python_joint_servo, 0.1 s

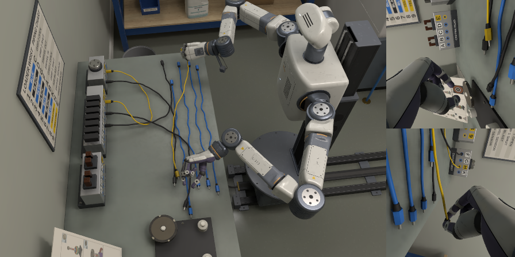R joints 76 60 -77 136 17 -99 23, 522 -300 79, 38 -75 -54, 91 40 9, 0, tips 14 37 124, 16 57 126, 6 44 66, -10 42 58, -22 41 53. L joints 80 69 -75 124 24 -81 14, 576 389 107, 37 75 -54, -92 39 -9, 8, tips 15 -30 124, 15 -63 125, 6 -44 74, -10 -40 66, -21 -39 60. Torso joints 519. Base. Camera 611 988 1322, -5 -57 -82, -99 11 -2
right.servo_j([1.322, 1.040, -1.340, 2.374, 0.304, -1.734, 0.405])
right.gripper.move(0.000)
right.move_thumb(0.014, 0.037, 0.124)
right.move_index(0.016, 0.057, 0.126)
right.move_middle(0.006, 0.044, 0.066)
right.move_ring(-0.010, 0.042, 0.058)
right.move_little(-0.022, 0.041, 0.053)
left.servo_j([1.399, 1.210, -1.317, 2.159, 0.419, -1.408, 0.252])
left.gripper.move(0.008)
left.move_thumb(0.015, -0.030, 0.124)
left.move_index(0.015, -0.063, 0.125)
left.move_middle(0.006, -0.044, 0.074)
left.move_ring(-0.010, -0.040, 0.066)
left.move_little(-0.021, -0.039, 0.060)
torso.move(0.519)
base.move(0.000, 0.000, 0.000)

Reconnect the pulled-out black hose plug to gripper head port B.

right.move_thumb(0.015, 0.043, 0.122)
right.move_index(0.017, 0.050, 0.124)
right.move_middle(0.006, 0.044, 0.067)
right.move_little(-0.021, 0.041, 0.053)
left.servo_j([1.401, 1.228, -1.308, 2.123, 0.433, -1.362, 0.225])
left.gripper.move(0.009)
left.move_thumb(0.015, -0.031, 0.124)
left.move_middle(0.006, -0.043, 0.074)
base.move(0.000, 0.000, 0.001)
